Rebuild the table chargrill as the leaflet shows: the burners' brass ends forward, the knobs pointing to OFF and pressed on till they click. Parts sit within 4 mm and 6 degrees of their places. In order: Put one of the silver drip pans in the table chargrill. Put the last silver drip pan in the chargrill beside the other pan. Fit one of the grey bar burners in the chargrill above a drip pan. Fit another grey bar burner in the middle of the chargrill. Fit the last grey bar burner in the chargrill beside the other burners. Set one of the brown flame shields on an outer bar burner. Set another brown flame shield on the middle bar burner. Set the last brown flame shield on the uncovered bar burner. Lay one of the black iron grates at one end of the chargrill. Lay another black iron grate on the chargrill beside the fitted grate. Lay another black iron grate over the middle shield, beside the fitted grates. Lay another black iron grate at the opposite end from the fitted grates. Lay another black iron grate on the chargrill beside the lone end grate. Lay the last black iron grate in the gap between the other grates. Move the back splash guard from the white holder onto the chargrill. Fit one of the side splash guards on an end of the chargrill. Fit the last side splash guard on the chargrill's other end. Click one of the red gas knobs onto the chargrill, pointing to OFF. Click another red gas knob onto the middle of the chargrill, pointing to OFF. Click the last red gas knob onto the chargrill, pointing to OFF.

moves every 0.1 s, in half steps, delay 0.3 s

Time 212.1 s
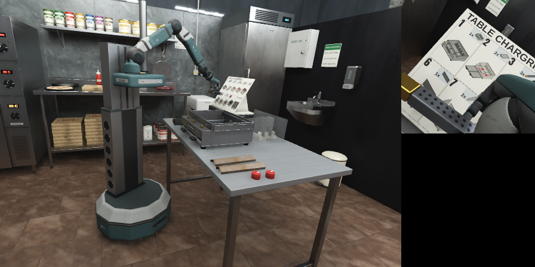C516 R534540706510598520590482540009t515529624i515562625m507545563e451433648

R514454500
R506476499
hold
hold
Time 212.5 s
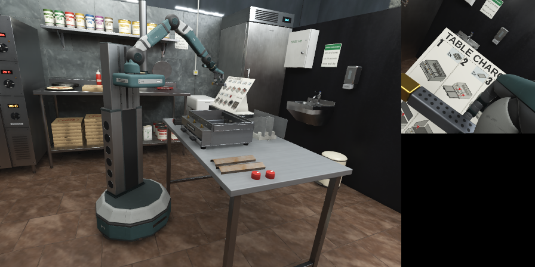C516 R539524706511598519591483538009t515529624i515562625m507545563e448427644

hold
B502500497
B507500490
B515500478
R505498494 B524499466
